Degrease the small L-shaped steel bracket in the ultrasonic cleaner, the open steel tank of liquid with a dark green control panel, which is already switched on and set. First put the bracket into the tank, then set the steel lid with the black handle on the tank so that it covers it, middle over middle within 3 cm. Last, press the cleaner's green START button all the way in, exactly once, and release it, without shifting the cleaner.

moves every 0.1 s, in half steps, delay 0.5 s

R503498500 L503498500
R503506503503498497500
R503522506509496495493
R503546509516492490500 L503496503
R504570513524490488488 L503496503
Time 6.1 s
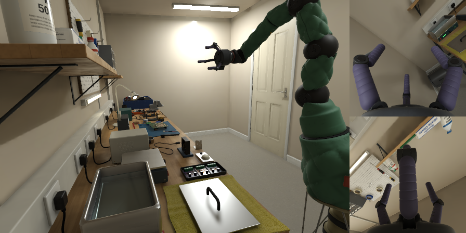C512 R538477486408507461539490408102e626433440 L631490321401507488490529595102e748441378

R503590514530486482500
R502600517536484479484
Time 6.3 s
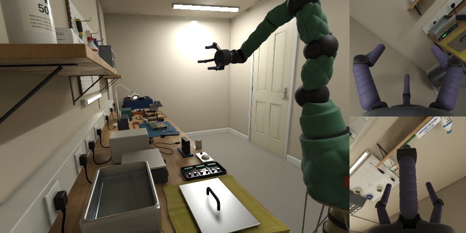C512 R538477486408507461539490408102e626433440 L631490321401507488490529595102e748441378

R504608518537484478500
R504616518536484479482
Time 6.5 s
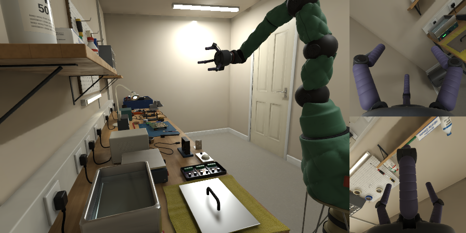C512 R538480487409511459540493409102e625433441 L631490321401507488490529595102e748441378

R504622521534486481500
R504628521531486481496
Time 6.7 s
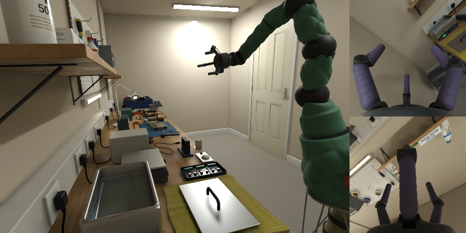C512 R538487488411518458543498410102e624433444 L631489321401507488490529595102e748441378

R504632524531486481500
R504634524531486481495
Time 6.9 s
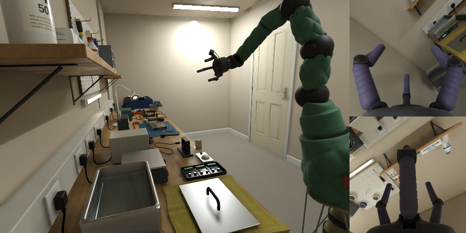C512 R538496489415528456547505412088e622434448 L631489321401507488490529595102e748441378

R504636524534486481500
R504634524536486479495
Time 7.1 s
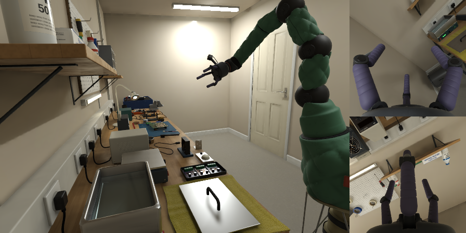C512 R538506491418537455551510415082e620436452 L631489321401507488490529595102e748441378

R505630526537486478500
R505624526539484477495
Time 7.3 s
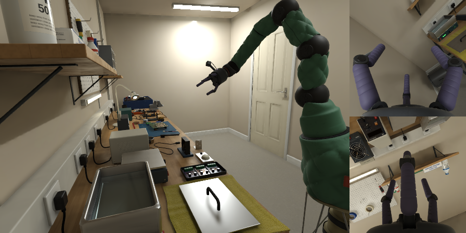C512 R538517492422545456555515418078e617438457 L631489321401507488491529595102e748441378

R505614526539484477500
R505606523539484477495
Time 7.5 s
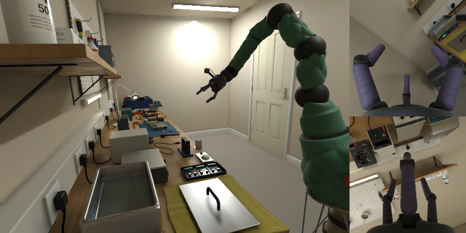C512 R538528494427553457560519422073e614440461 L631489321401507488491529595102e748441378

R505596523540484478500
R505586523540484478495
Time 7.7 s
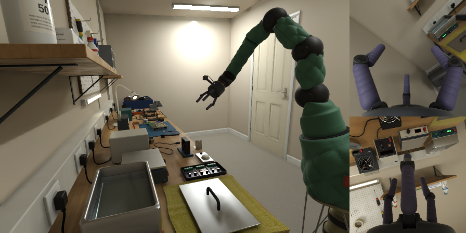C512 R538539496432561460564523427068e612443465 L631489321401507488491529595102e748441378

R504576521539484480500
R504568521537484478496
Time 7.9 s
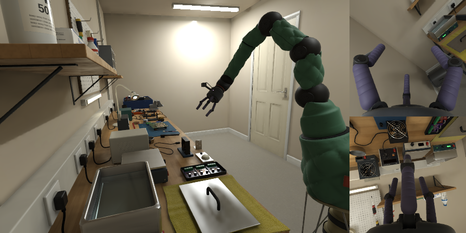C512 R538549499438570464569526433063e609445468 L631489321401507488491529595102e748441378

R505558520537484478500
R504546518536486479500
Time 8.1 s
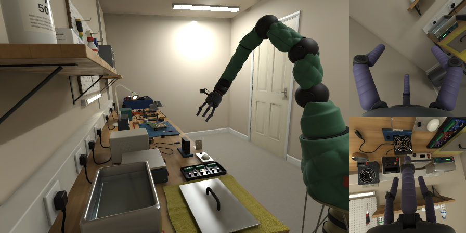C512 R538558500444577469574529439058e607447470 L631489321401507488490529595102e748441378

R504532516531488484500
R504520513524490488500
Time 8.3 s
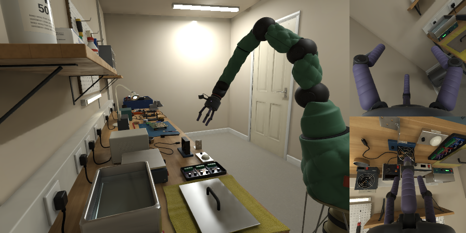C512 R539565502451583475578530446053e605449471 L631489321401507488490529595102e748441378

R504512510517494492500
hold
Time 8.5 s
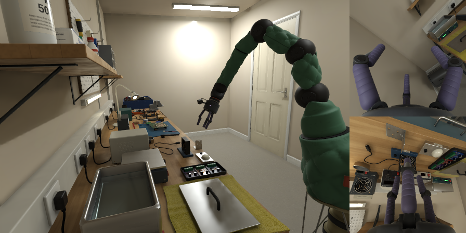C512 R539570504457588482583530453049e603450472 L631489321401507488490529595102e748441378

hold
hold
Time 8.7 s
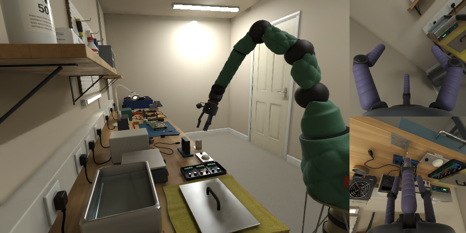C512 R539574505462592489586530459049e601451472 L631489321401507488490529595102e748441378

hold
hold
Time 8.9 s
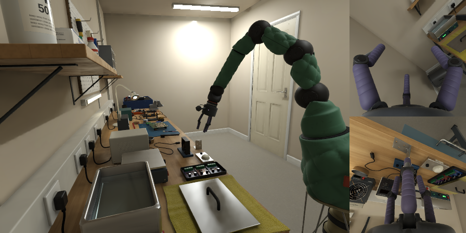C512 R539575506465594493588530463049e600451471 L631490321401507488490529595102e748441378

hold
R503494500
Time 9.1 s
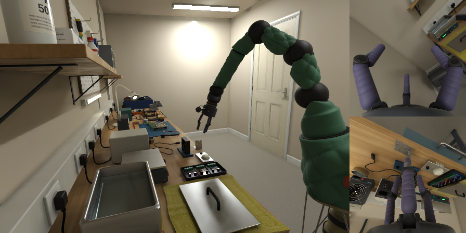C512 R539576506466594495588530463049e600451471 L631490321401507488490529595102e748441378

R504492501
hold
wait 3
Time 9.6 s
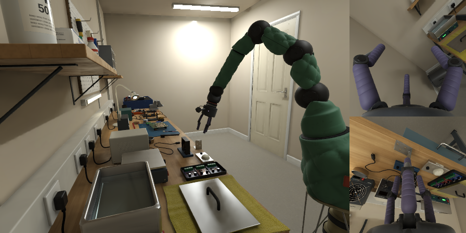C512 R539576506466594495588530463049e600451471 L631490321401507488490529595102e748441378

R494514500500498500494
R486532500500498500490
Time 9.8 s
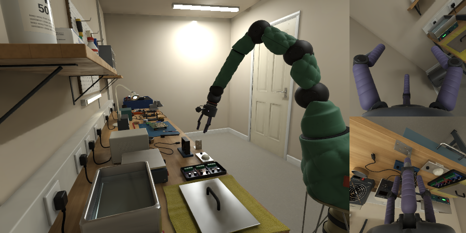C512 R539575506466594495588530463049e600451471 L631490321401507488490529595102e748441378

R479552498499496499500
R475562500
R475566497
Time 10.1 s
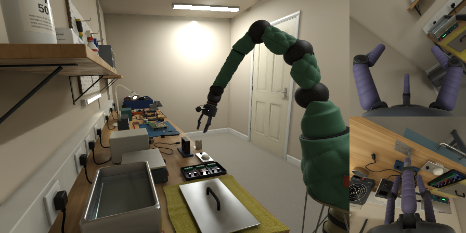C512 R539575506466594495588530463049e601451471 L631490321401507488490529595102e748441378

R477566497
R480558497
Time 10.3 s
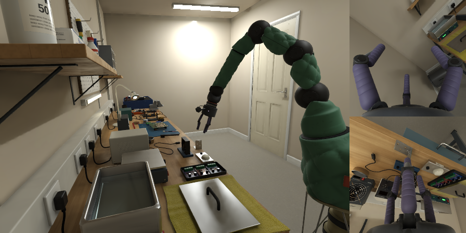C512 R538577506466594495588530464049e599452472 L631489321401507488490529595102e748441378

R483546497
R490528498
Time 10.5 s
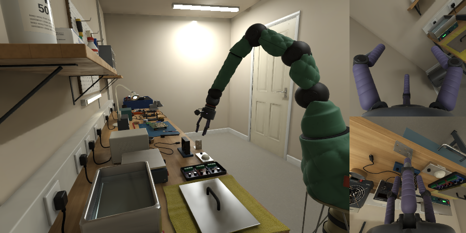C512 R536582506467594494589529465040e596456474 L631490321401507488490529595102e748441378

hold
hold
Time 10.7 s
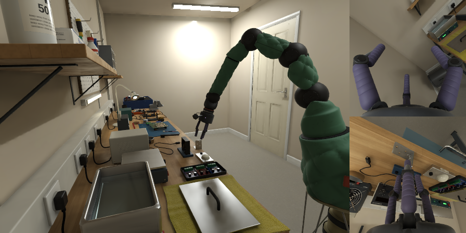C512 R534588506467594493589529465039e593460476 L630489321401507488491529595102e748441378

R501498501501500501460
hold
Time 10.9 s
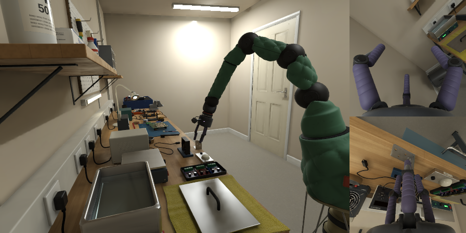C512 R532593506467594493589529465039e590463478 L631490321401507488490529595102e748441378

hold
hold
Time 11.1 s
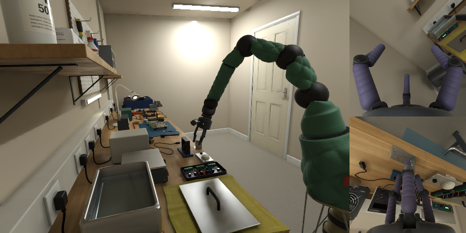C512 R531595506467594494589529465039e589465478 L631490321401507488490529595102e748441378

hold
R503496500
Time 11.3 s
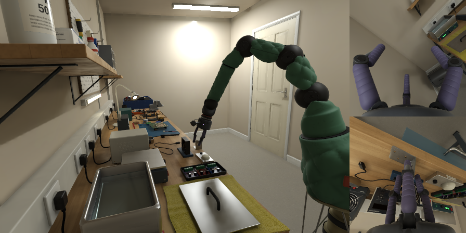C512 R531595506467594494589529465039e589465478 L631489321401507488490529595102e748441378

hold
hold
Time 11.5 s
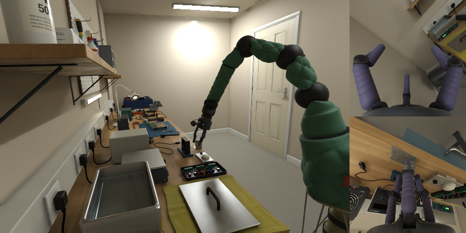C512 R531595506467594494589529465039e589465478 L631490321401507488490529595102e748441378

hold
hold
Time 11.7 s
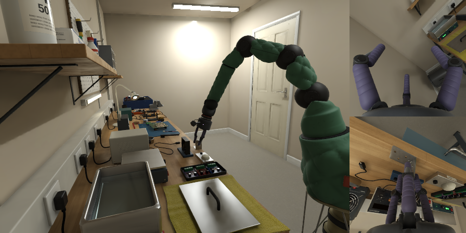C512 R531595506467594494589529465012e589465478 L631490321401507488490529595102e748441378

R503474500500498500500
R503450500
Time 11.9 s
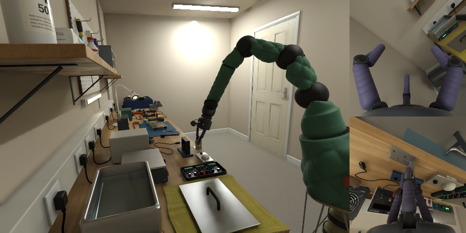C512 R531595506467594494589529465006e589465478 L631490321401507488490529595102e748441378

R501412501500494500500
R503384500500492500500
R500364494500490500500
R496358484499490499500
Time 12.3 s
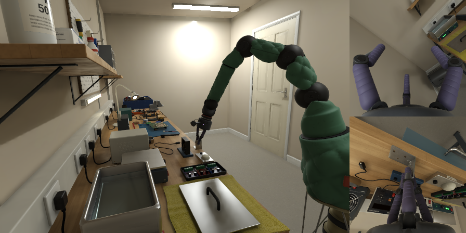C512 R531594505467594494589529465006e589464478 L631490321401507488490529595102e748441378

R487360466499490499500
R478368446499488499500
